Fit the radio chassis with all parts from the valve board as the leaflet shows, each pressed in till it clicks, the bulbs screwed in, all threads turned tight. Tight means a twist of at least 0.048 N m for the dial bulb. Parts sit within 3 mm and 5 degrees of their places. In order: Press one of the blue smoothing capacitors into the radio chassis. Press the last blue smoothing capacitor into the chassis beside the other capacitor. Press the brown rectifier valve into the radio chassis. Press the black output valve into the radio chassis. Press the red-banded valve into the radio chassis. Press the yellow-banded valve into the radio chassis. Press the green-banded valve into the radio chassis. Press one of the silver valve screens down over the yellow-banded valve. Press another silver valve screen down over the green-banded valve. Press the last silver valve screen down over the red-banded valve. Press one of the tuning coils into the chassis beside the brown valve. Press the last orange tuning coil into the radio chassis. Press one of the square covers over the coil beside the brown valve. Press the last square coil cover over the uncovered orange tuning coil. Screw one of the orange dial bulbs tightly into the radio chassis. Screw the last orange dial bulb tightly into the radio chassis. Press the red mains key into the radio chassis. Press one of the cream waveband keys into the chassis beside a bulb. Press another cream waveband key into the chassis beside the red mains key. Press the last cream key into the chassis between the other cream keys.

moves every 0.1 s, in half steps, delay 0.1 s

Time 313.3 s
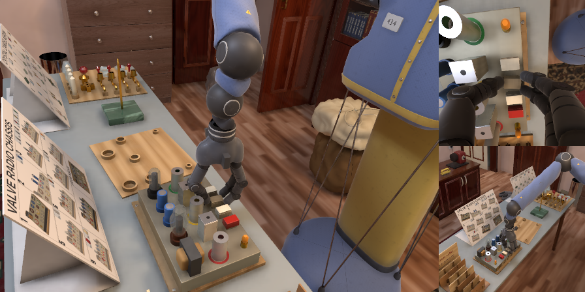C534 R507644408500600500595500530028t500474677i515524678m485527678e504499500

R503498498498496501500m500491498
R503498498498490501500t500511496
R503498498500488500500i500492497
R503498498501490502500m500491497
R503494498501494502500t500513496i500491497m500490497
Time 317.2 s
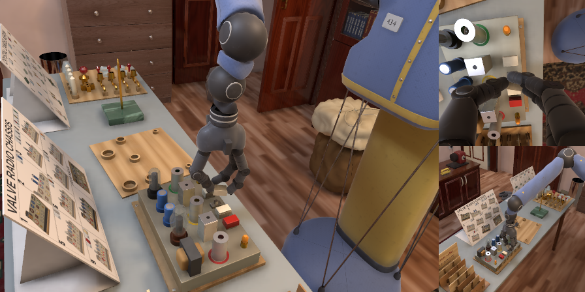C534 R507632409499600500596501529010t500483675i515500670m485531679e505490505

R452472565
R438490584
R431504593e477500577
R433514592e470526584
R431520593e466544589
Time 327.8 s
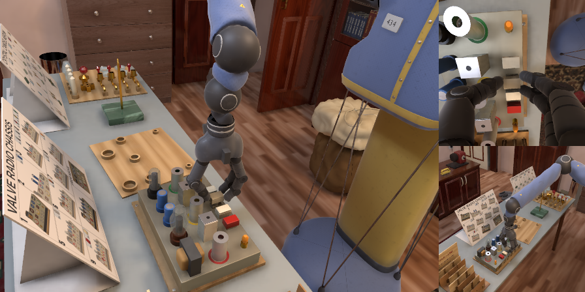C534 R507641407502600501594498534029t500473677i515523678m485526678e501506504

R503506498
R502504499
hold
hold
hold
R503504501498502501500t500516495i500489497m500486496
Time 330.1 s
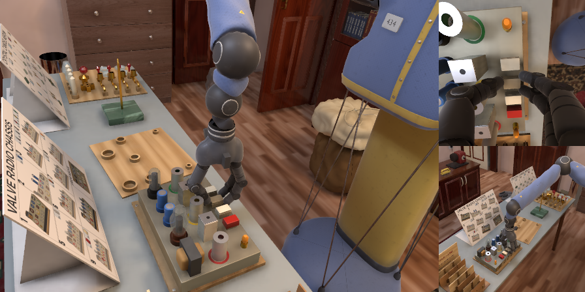C534 R508644408501600499594499533028t500473676i515523678m485525678e500507505

Rt500498500i500503500m500503500
hold
hold
Ri500502500m500501500
R503496498i500503500
R503486498t500499500
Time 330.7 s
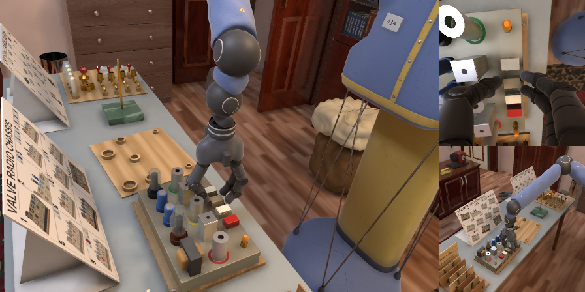C534 R507643408501600499595499533034t500471676i515526678m485529678e500507505

R503470501i500502500
R503452501
R502438499
R502422499e509454508
R503412498e512446509
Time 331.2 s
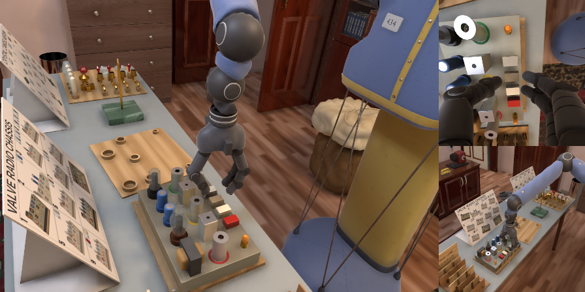C534 R508634408501600499595500533036t500470676i515529678m485529678e501501507

R503412498e512450509
R503428501e509462508
R502444499
R502462499
R502480499
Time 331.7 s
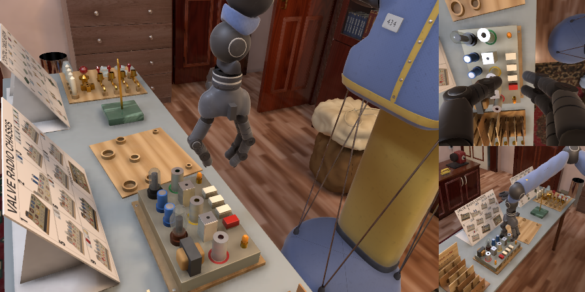C534 R508612408501600499594500533037t500470676i515529678m485529678e504487511

hold
hold
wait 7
R503496498
hold
hold
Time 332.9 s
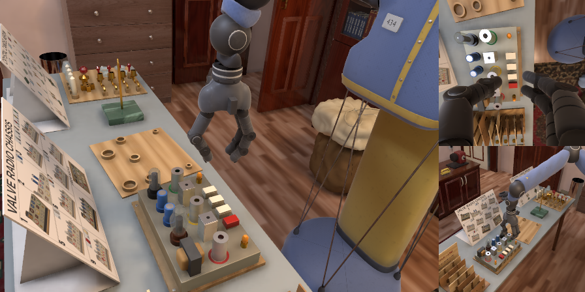C534 R508611408501600499594499533037t500470676i515529678m485529678e504486511

hold
hold
hold
hold
hold
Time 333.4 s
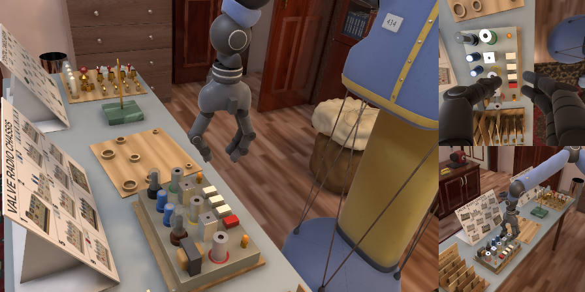C534 R508611408501600499594499533037t500470676i515529678m485529678e504486511

done
